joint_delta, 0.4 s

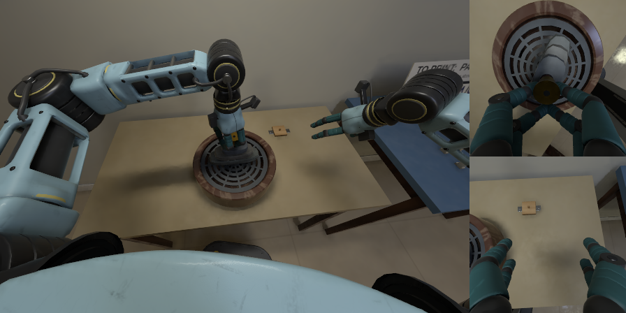R joints 64 71 -55 123 70 -80 128, 500 -259 206, 48 10 -87, 19 -98 0, 106, tips 18 -61 131, 19 61 131, -19 61 131, -19 -61 131. L joints 92 30 -83 108 -86 97 -65, 416 61 199, 0 0 -100, -80 -61 0, 18, tips 19 16 130, 19 -18 130, -19 -5 127, -19 5 126. Torso joints 637. Base. Head 7 56. Camera 124 8 565, 55 7 -83, 12 -99 0

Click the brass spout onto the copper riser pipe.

R500498499497500500499501t500500500i500500500m500500500r500501500 L487502489503485487499484t500475488i501540474m500526482r500475482 B500500500 E500500
